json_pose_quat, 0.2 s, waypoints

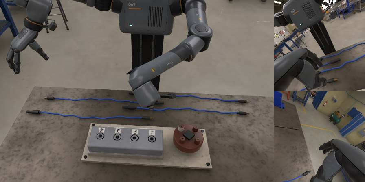R 553 -409 328, 0 -1 -100, 71 -71 0, 96, tips 17 -13 122, 29 106 123, 6 107 125, -18 107 121. L 546 56 148, -13 11 -99, 95 30 -10, 34, tips 17 -21 124, 26 -72 125, 6 -71 125, -13 -40 66. Base. Camera 1186 77 856, -70 -8 -71, -11 99 0
{"right": {"position": [0.553, -0.409, 0.328], "rotation": [0.002, 0.924, 0.384, -0.003], "gripper": 0.096, "thumb": [0.017, -0.013, 0.122], "index": [0.029, 0.106, 0.123], "middle": [0.006, 0.107, 0.125], "ring": [-0.018, 0.107, 0.121]}, "left": {"position": [0.546, 0.056, 0.148], "rotation": [0.086, -0.591, -0.802, -0.003], "gripper": 0.034, "thumb": [0.017, -0.021, 0.124], "index": [0.026, -0.072, 0.125], "middle": [0.006, -0.071, 0.125], "ring": [-0.013, -0.040, 0.066]}, "base": [0.000, 0.000, 0.000]}

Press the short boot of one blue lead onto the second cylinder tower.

{"right": {"position": [0.553, -0.408, 0.327]}, "left": {"position": [0.545, 0.047, 0.129], "rotation": [0.076, -0.656, -0.751, -0.013], "gripper": 0.033, "index": [0.025, -0.071, 0.125], "middle": [0.006, -0.072, 0.125], "ring": [-0.013, -0.040, 0.067]}, "base": [0.000, 0.000, -0.001]}
